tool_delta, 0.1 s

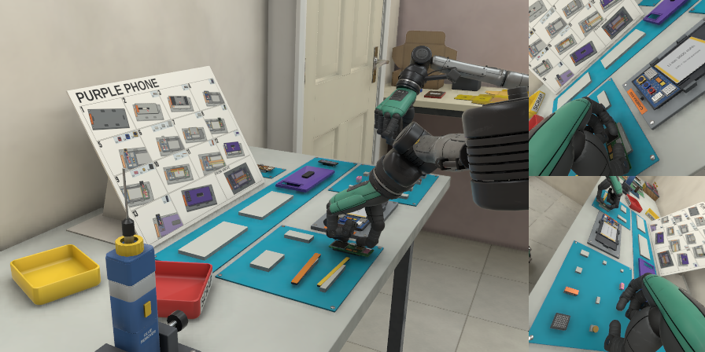R 325 336 1264, 1 100 0, -71 1 -70, 7, tips 17 31 106, 18 63 108, 6 43 74, -10 40 66, -22 39 60. L 153 404 833, 0 100 0, 85 0 -52, 5, tips 18 -33 106, 18 -61 108, 6 -44 74, -10 -40 66, -22 -39 59. Base. Camera 1263, 0 31 95, 100 -1 0

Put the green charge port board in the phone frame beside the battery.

R500500500500500500499t500500500i500500500m500500501r500500500l500500500 L500499501500500500499t500498500i500502500m499500501r500500500l500500500 B500500500
